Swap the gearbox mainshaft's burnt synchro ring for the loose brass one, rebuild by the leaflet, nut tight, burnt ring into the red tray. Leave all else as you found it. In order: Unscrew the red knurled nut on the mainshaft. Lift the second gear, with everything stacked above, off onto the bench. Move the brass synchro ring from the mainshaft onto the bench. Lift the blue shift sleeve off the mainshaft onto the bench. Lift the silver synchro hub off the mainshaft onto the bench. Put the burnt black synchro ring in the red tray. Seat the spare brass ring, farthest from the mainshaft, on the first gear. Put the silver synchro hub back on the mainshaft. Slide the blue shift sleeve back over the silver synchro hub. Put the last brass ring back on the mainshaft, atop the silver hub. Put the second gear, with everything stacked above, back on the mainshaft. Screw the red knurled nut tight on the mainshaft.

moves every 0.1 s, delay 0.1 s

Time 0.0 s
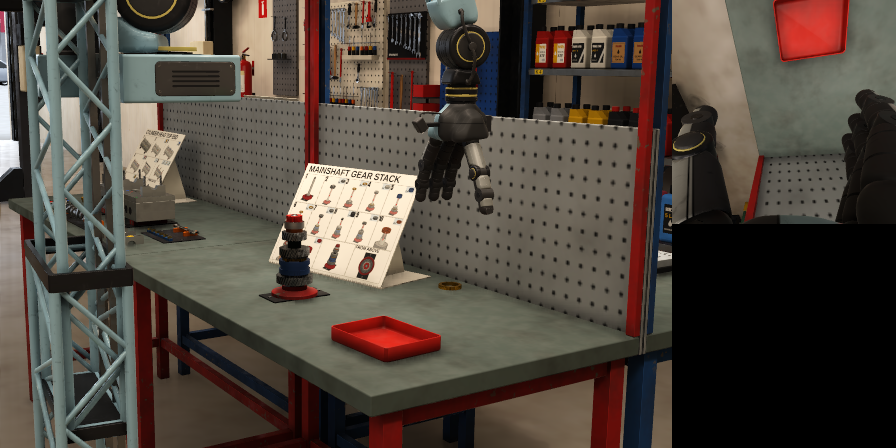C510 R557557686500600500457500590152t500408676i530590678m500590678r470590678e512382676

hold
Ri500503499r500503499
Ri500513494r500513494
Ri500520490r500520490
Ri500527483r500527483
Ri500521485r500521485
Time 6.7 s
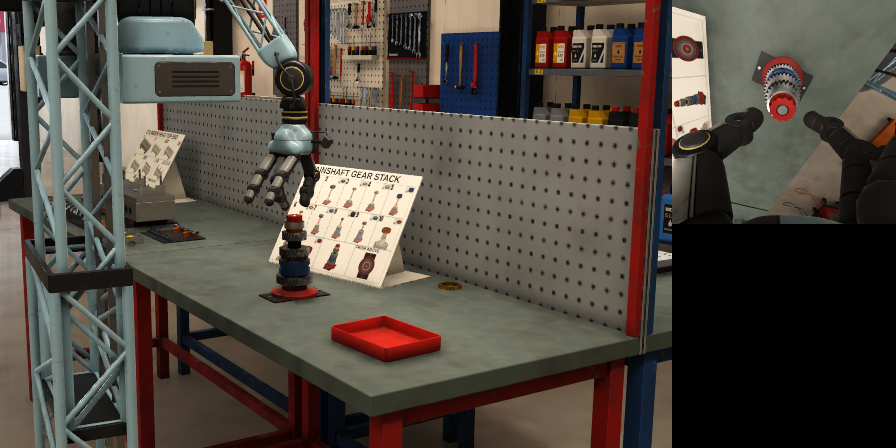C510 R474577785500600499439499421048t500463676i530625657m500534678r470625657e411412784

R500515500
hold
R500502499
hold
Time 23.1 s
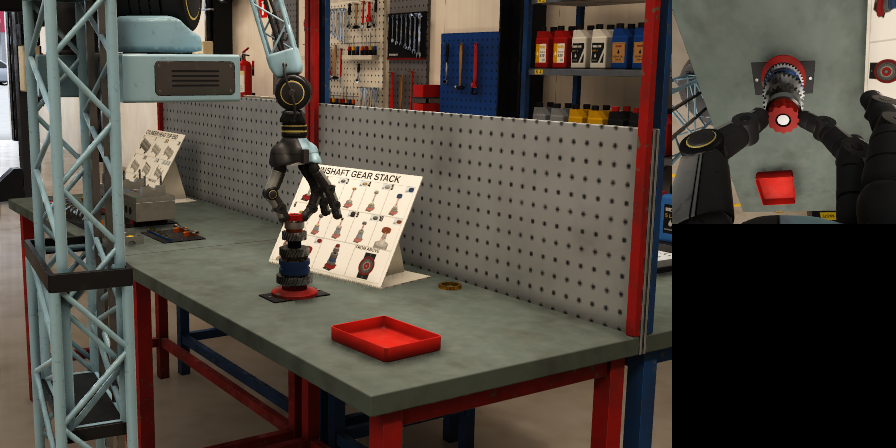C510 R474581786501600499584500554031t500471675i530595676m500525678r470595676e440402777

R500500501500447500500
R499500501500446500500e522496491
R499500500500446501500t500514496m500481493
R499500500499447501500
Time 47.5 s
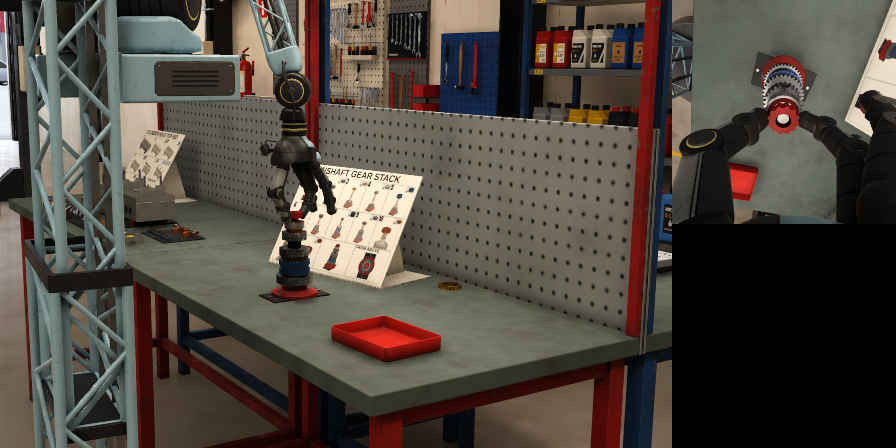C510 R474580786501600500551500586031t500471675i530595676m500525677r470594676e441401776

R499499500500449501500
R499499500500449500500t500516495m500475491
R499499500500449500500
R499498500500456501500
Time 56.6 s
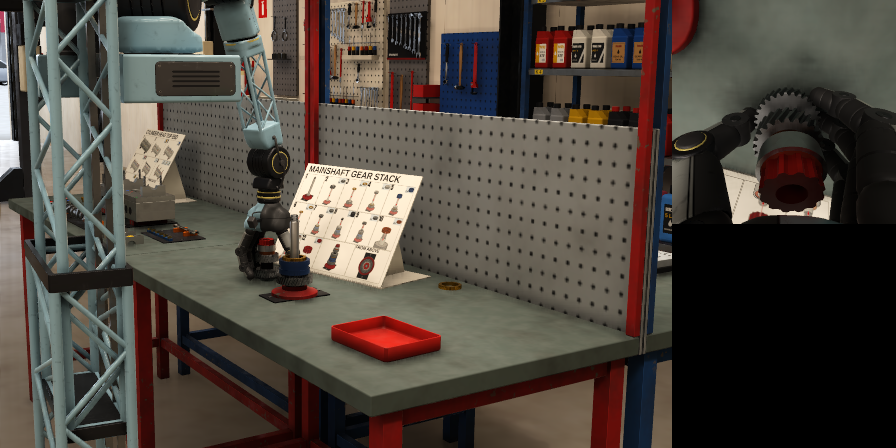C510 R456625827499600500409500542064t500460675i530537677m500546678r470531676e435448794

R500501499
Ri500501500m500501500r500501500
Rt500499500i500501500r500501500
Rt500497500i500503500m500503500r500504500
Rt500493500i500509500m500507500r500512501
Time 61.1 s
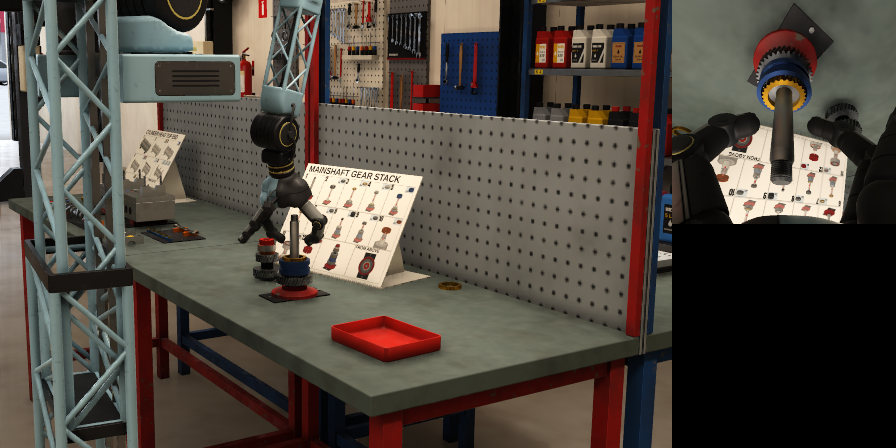C510 R474599787515594531409500542053t500461662i530623659m500537664r470623659e483420769

R499519500501500500500
R499520500
R500516500
R500510499
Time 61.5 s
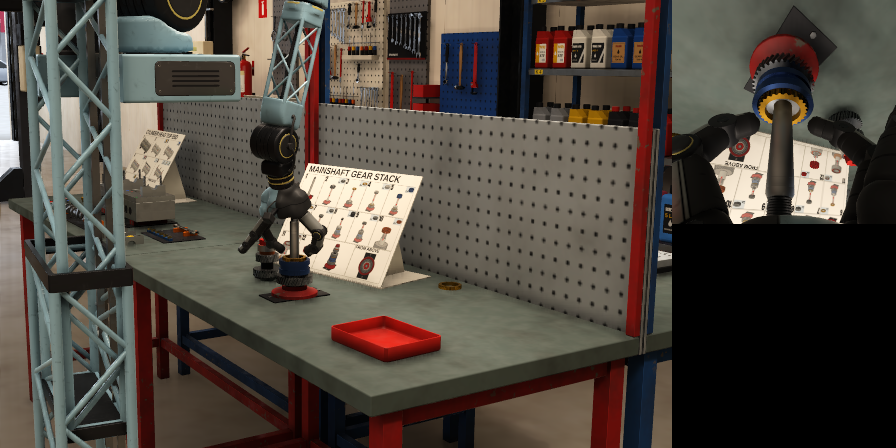C510 R474606787515594531409500542053t500461662i530623659m500537664r470623659e484428771

hold
Rt500503497i500502498m500497497r500502498
Rt500505497m500495497
Rm500495498
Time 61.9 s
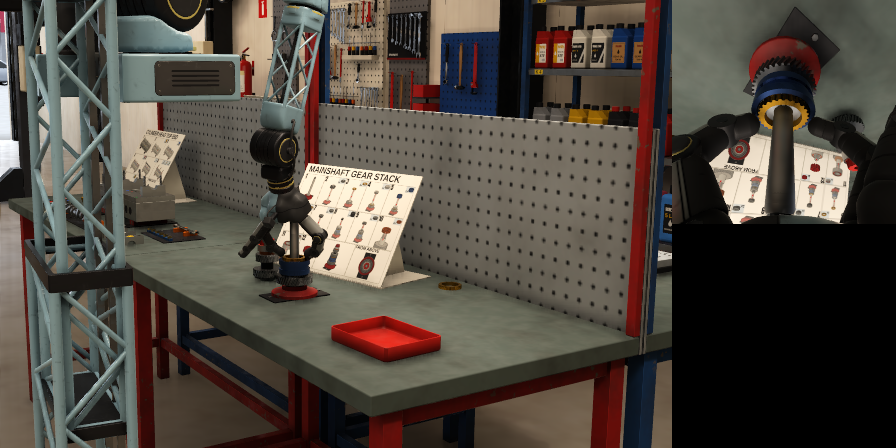C510 R474607787515594531409501542052t500462660i530623659m500537663r470623659e484428771

Rt500498502m500500501
Rt500500502i500501499m500496499r500501499
Rt500502502i500499501r500499501
Rt500503499i500497502m500495498r500497502
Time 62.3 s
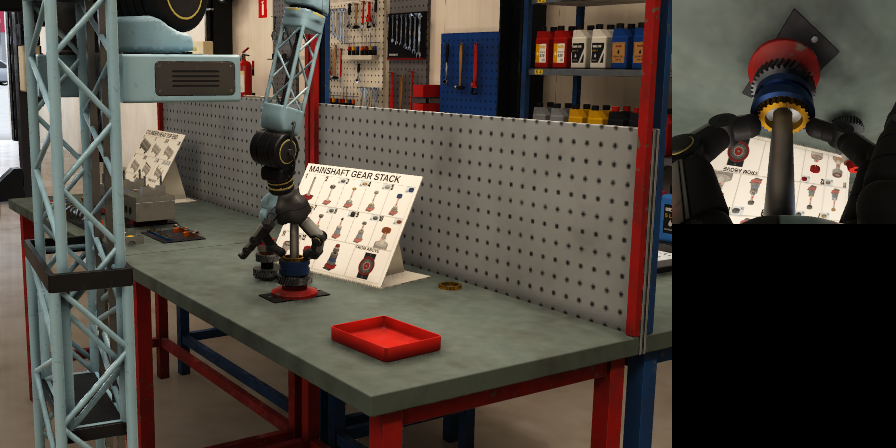C510 R474608787515594531409500542048t500463659i530622660m500534660r470622660e485429771

Ri500497502r500497502
Ri500497502r500497502
Rt500503499i500494504r500494504
Ri500493505r500493505
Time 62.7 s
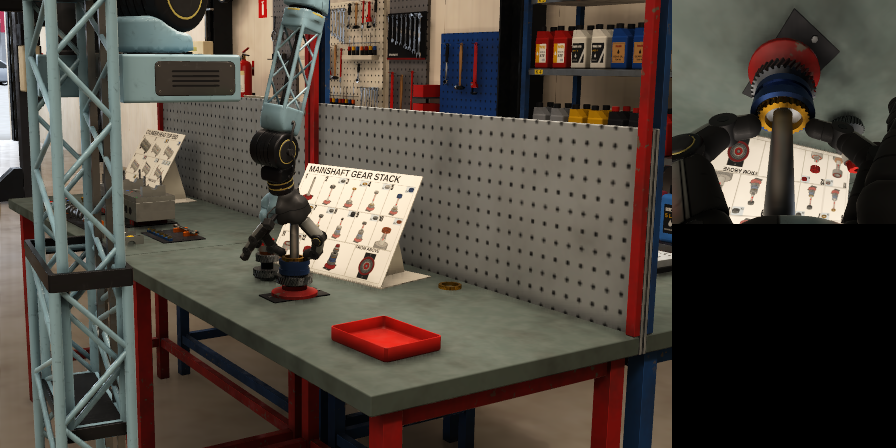C510 R474608787515594531409500542047t500463658i530616664m500533659r470616664e484429771

R500500500
R500496500
R500489500
R500482500e501481492
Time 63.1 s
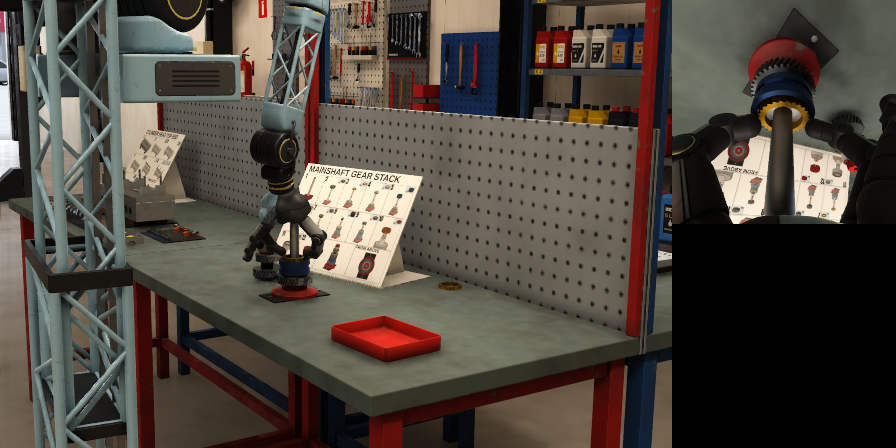C510 R474606787515594531409500542047t500463658i530611667m500533660r470611667e484427771

R500472499t500504499i500497502m500494499r500497502e498471489
R501460499t500505499i500495503r500495503
R500450500t500505498i500493504m500492498r500494504
R500446500t500506498i500493504m500491497r500493504
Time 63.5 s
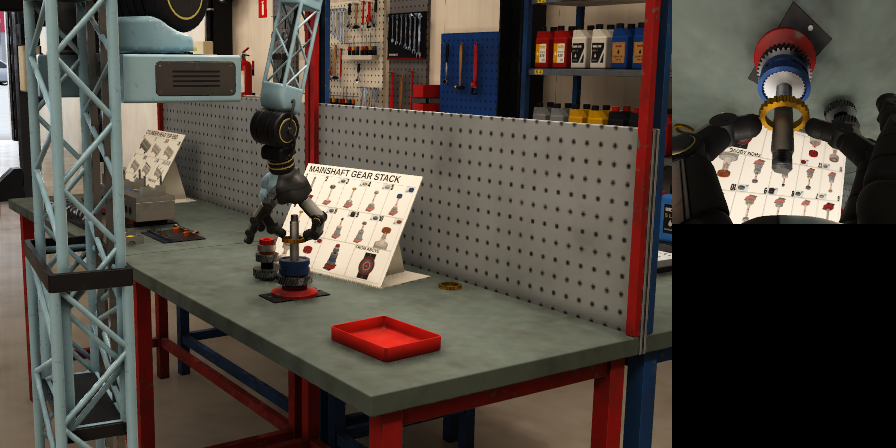C510 R474590787515594532409500542046t500464659i530606670m500533660r470607670e481411765

R500445500i500493504m500490497r500494503
R500447500t500506497i500493503r500494503e479446472
R496455501i500494503r500494503e479455475
R490468504
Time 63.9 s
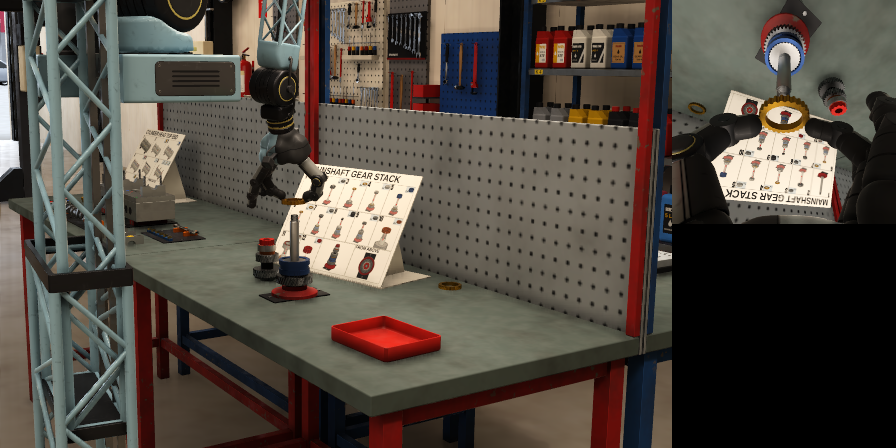C510 R474569787515594532409500542046t500464658i530598674m500533661r470599674e472389754

R481487508500500501500i500497502r500496502
R471506512500500502500
R464521514500500502500
R460528515501500502500
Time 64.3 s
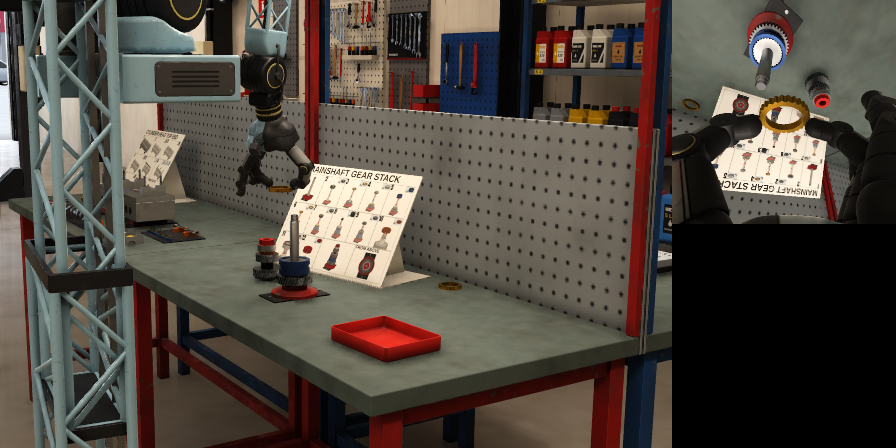C510 R463569791513594532409498542046t500464658i530595676m500533661r470596676e465389759

R458530516501500502500
R457530515502500502500e488534531
R457530515502500502500e488535529
R457531515501500503500
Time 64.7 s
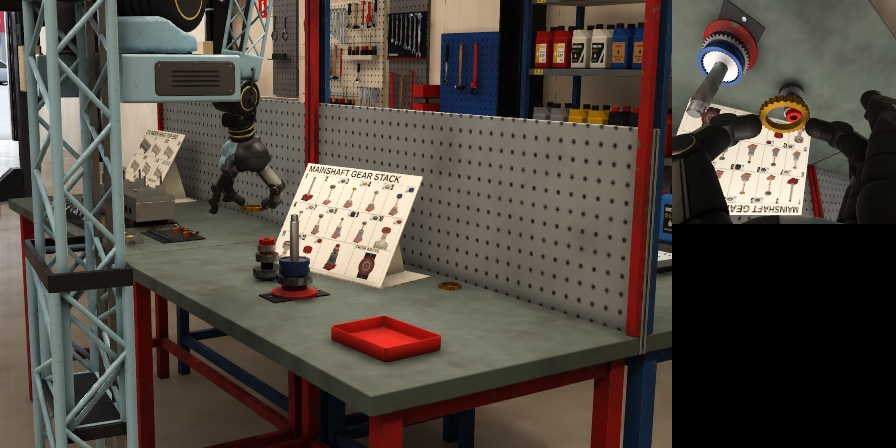C510 R447580797511594533410495543046t500464658i530595676m500533661r470596676e460400769

R461534515501499503500
R467540512502499503500
R477546508
R489551503502500502500e512557518
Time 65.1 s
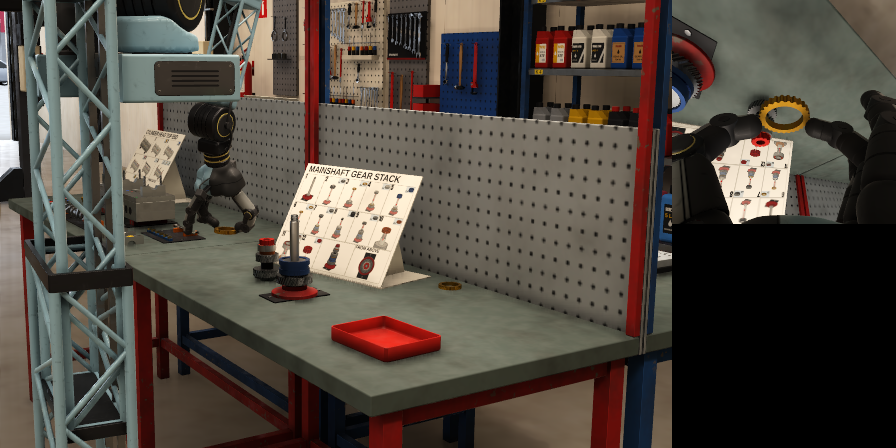C510 R431599803507594535410491542046t500464658i530595676m500534661r470596676e454422783

R496553501502500503500e523561512
R501552499501500503500e523558508
R502546499501500503500
R500535499
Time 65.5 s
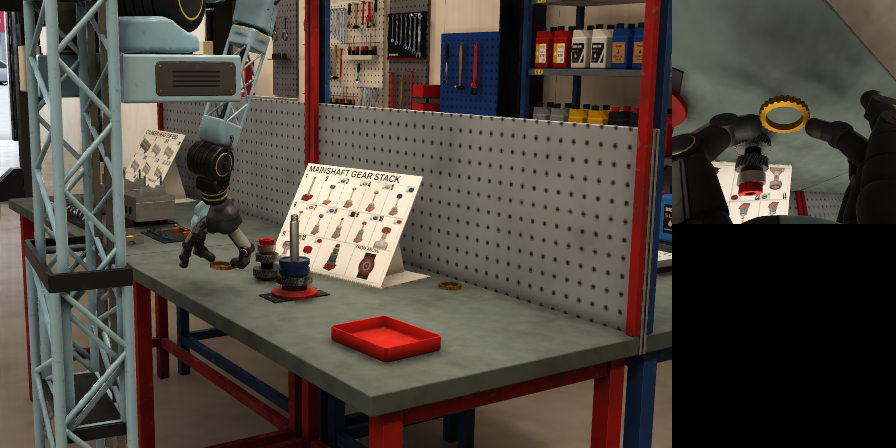C510 R430620803504593536410488542046t500464658i530595676m500534661r470596676e460445787

R500524499
R501516499
R501510499t500503499m500494498
Rt500501500m500499500
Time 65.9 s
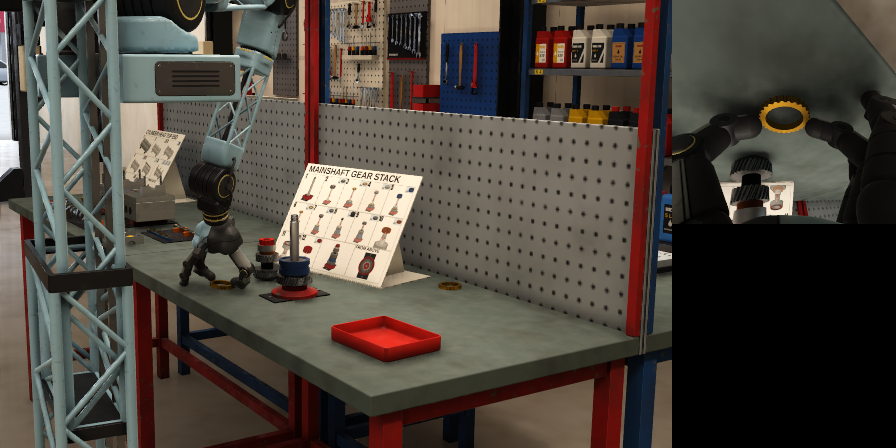C510 R429628803503593536410486542046t500464658i530596676m500534661r470596676e462453788

R500500500501500500500t500499501m500500501
Rt500499502m500501502
Rt500498503m500502503
Rt500498503m500502503
Rt500498503m500502503
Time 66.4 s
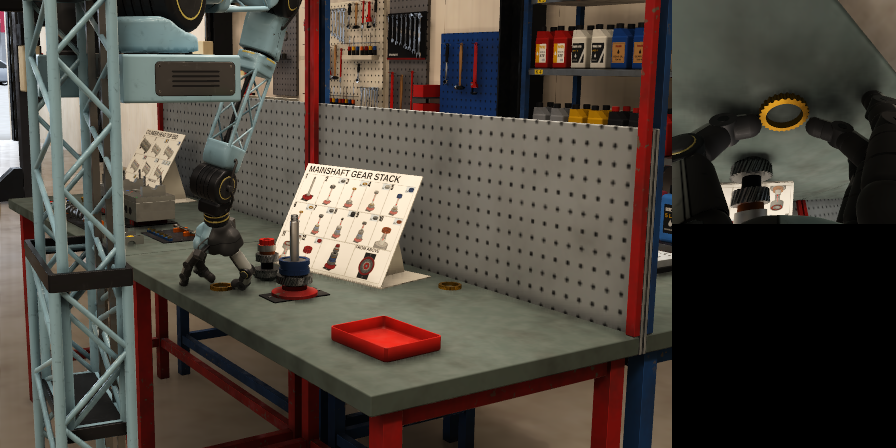C510 R430628803502593537410485542050t500462660i530596676m500535664r470596676e463454788

R500497500t500498504m500501503
R501492500t500499502m500501502
R501483500t500497502m500501502e500481498
R500472500499500499500t500495506i500511494m500505507r500511494e496470497
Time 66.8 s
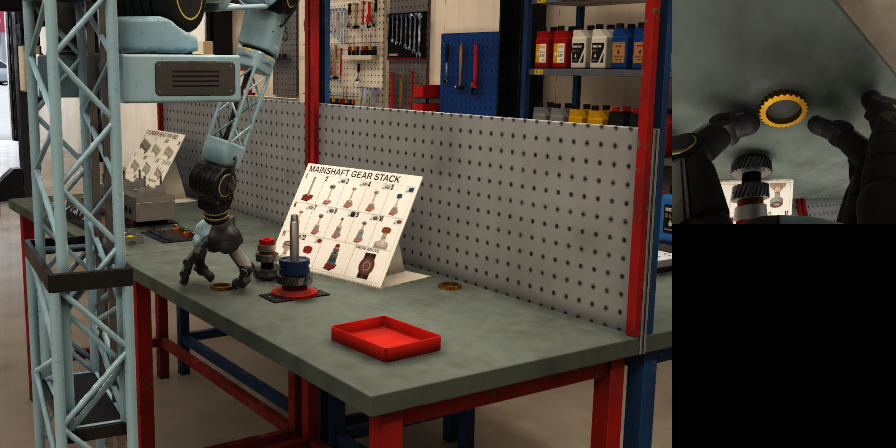C510 R430624803503593537410486542054t500460664i530595676m500538667r470596676e463450787

R500461500t500491511i500517491m500509511r500518489
R499451500499500498500t500489510i500520488m500511509r500520488
R500445500499500497500t500489505i500515490m500510504r500517488
R500443500498500497500t500493502i500510492m500507501r500511492e476436487
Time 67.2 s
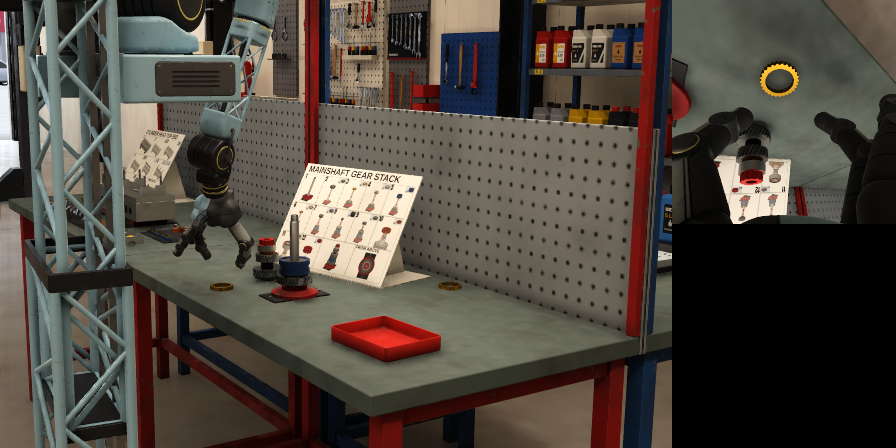C510 R429608803504593536410488542076t500449675i530614666m500549678r470615665e460436786

R504444499498500497500t500496500i500507494r500507494e480438482
R512447495498500497500i500505496
R524454490r500502498
R536464485498500498500i500504496
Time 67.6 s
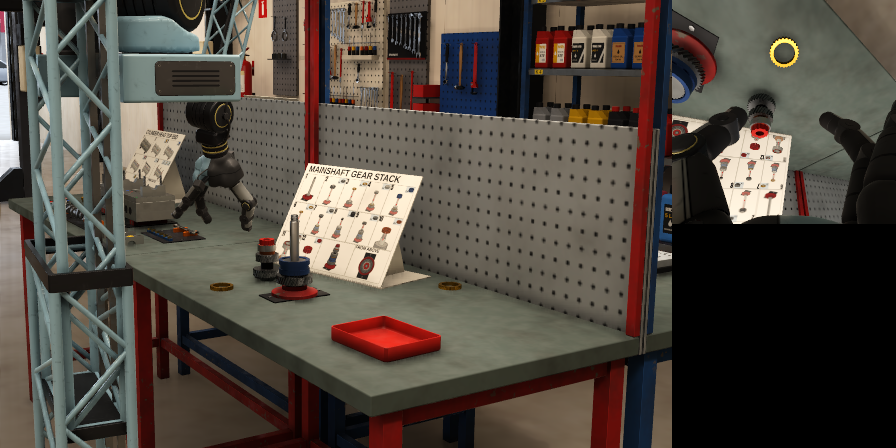C510 R434583801508594534410492542087t500444676i530623659m500554678r470624658e453405775

R546473482498500497500i500502498
R548476480498500497500
R548477480499501497500
R548477480499501497500e524476469
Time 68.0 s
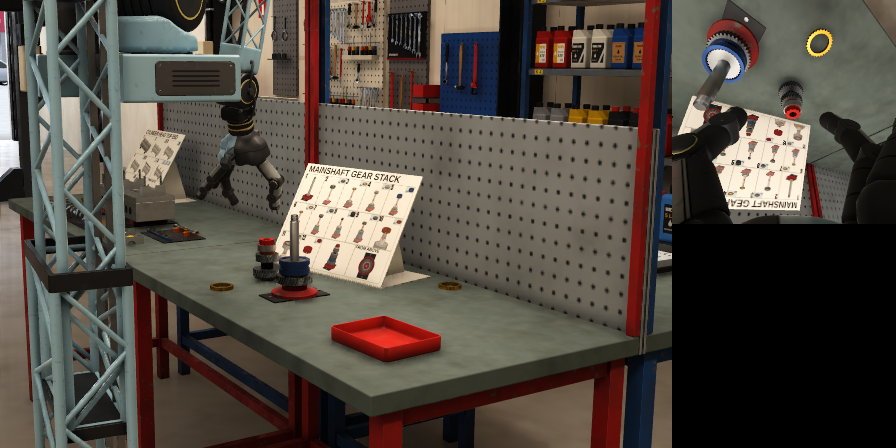C510 R454573794512594533409497542087t500444676i530624657m500554678r470624657e461393764

R546481480e523480471
R541489483499500498500e521487478
R531503487e520502491
R520523492499500499500e522522506
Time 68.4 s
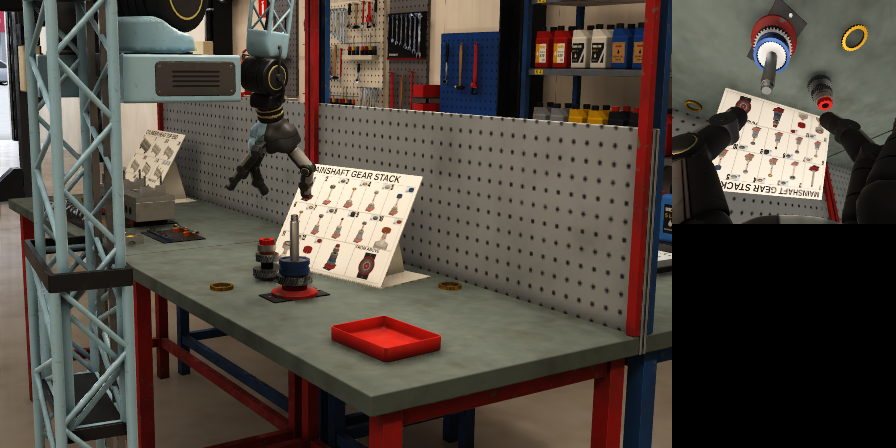C510 R471568787514594532409500542087t500444676i530624657m500554678r470624657e471388755

R511540496e524539518
R504551499e523551525
R500555499e521557526
R499556499e518559525
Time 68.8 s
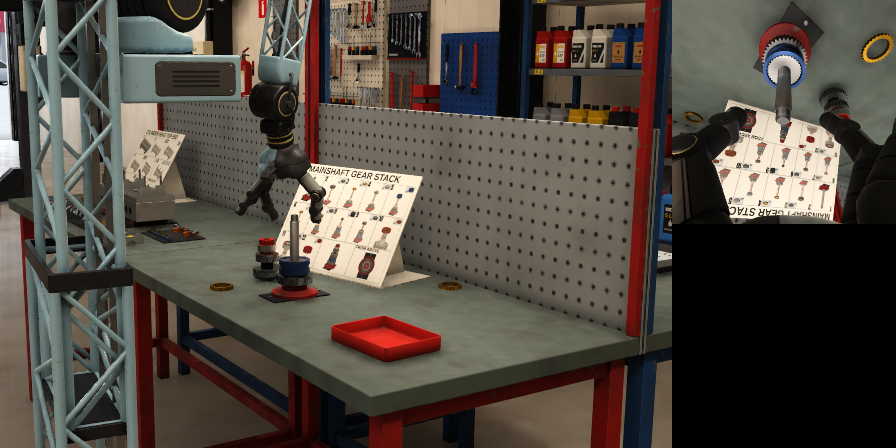C510 R473588786514594531409500542087t500444676i530624657m500554678r470624657e480408764

R500552499e515555520
R500543499e512547514
R500532499t500503500m500497500e509535509
R499521499t500507500m500493500e505524506
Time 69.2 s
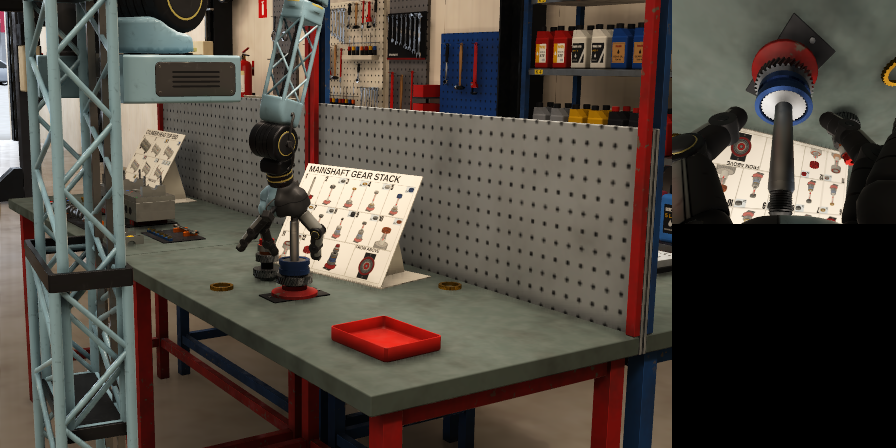C510 R474606786515594531409500542086t500444676i530624657m500553678r470624657e485428770

R500513500t500510496m500490496e502514504
Rt500511491m500489491e502506501
R500501500t500509500i500498502m500488499r500498502
Rt500518500i500494505m500474497r500494505
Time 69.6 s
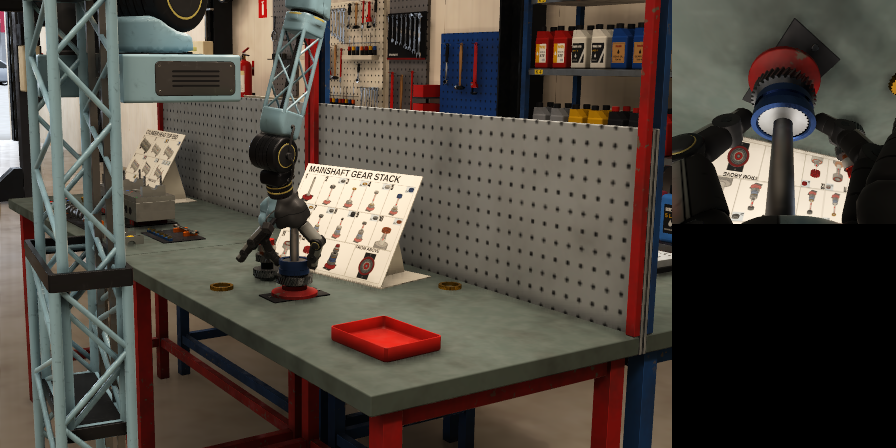C510 R474610786515594531409500542069t500453671i530624657m500545673r470624657e486432771

Rt500529497i500493506m500458490r500493506
Rt500531493i500492506m500455485r500492506
Rt500532491i500492506m500454483r500492506
R500498500i500492506r500492506
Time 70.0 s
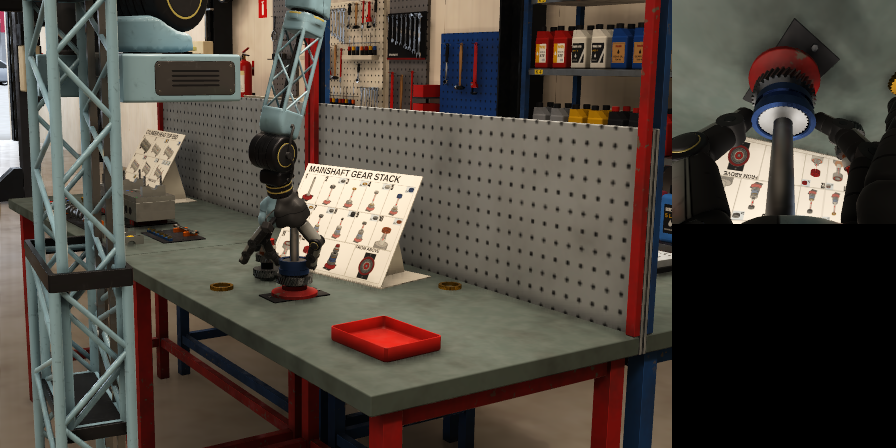C510 R474609785515594531409500542066t500454674i530615665m500543675r470615665e486431771

R500492500i500492505r500492505
R500480500i500492505r500492505
R500465500i500492505r500492505
R499453500i500492505r500492505e489451485
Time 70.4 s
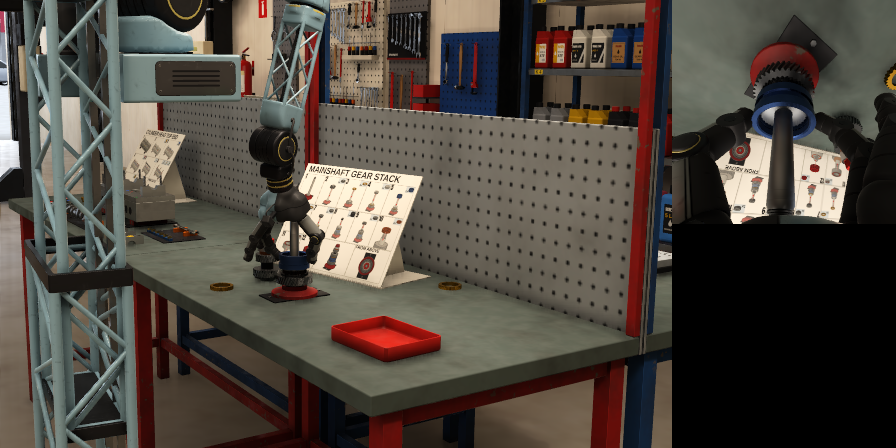C510 R474602786515594531409500542066t500454674i530605671m500543675r470605671e484423769

R500446500i500493504r500492504e485444480
R500443500e482442476
R500443500e479442474
R500445499i500498500r500497501e478445472
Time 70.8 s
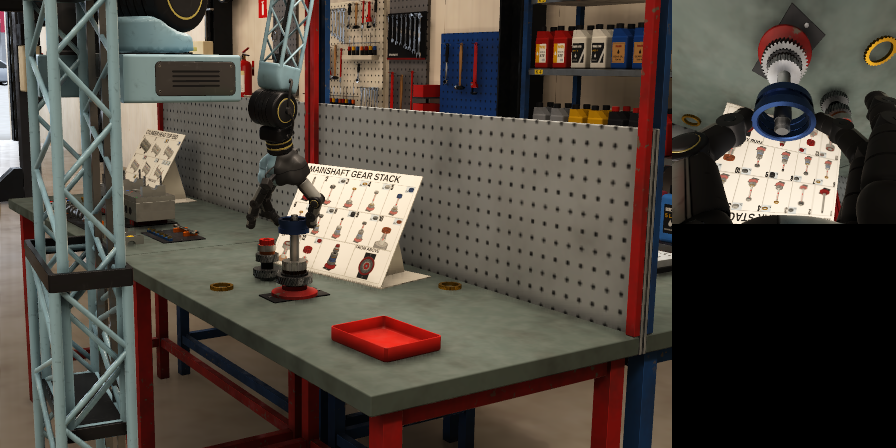C510 R473579786515594531409500542066t500454674i530599675m500543675r470597675e477400760

R501450498e478450471
R504461494i500498501e486462473
R508478488500499500500e501480478
R513498479500497500500e520499483
